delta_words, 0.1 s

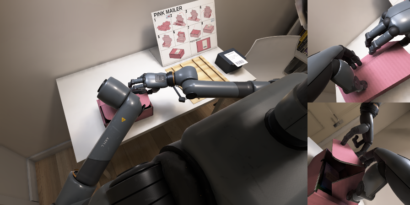R -66 585 489, -67 72 18, -74 -63 -23, 75, tips 17 0 123, 28 93 124, 6 91 124, -13 41 66. L -144 563 413, -1 100 3, 39 3 -92, 43, tips 17 -20 124, 26 -79 124, 6 -80 125, -13 -41 66. Base. Camera 1501, 0 81 59, 100 0 0

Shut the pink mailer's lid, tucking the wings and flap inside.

R left 1 tipaway 0 open 1t499501501i500499500m500502500r500500500 L left 1 down 7 away 2 tipaway 7 tipleft 3 close 6t501500499i499507500m500507500r500500499 B500500500
